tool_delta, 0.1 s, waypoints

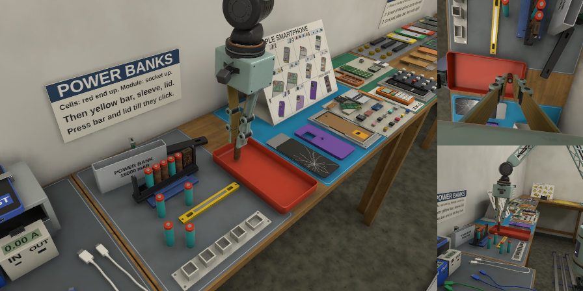R 66 508 695, 0 100 -1, -66 0 75, 16. Camera 597, 2 61 79, 100 -3 0

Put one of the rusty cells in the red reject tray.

R500499507500500499484
